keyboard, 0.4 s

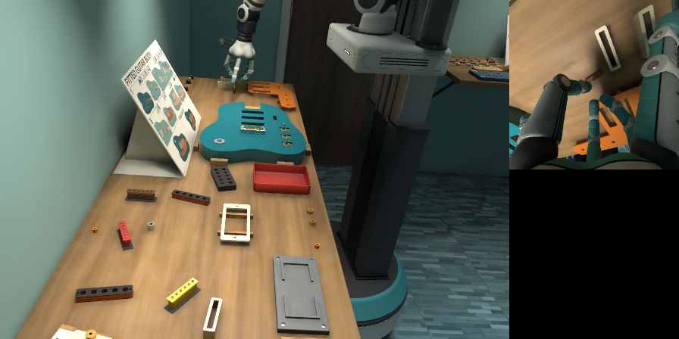R -28 533 1722, -10 99 0, 98 10 16, 21, tips 0 -20 145, 110 -36 132, 11 15 145, -10 14 145, -112 -36 130. Base. Camera 600, 4 49 87, 100 -7 0

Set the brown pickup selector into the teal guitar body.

> f1 w1 z6 thumb 0 -6 4 index 4 -1 -3 middle 5 7 4 ring -5 7 4 little -4 -1 -4
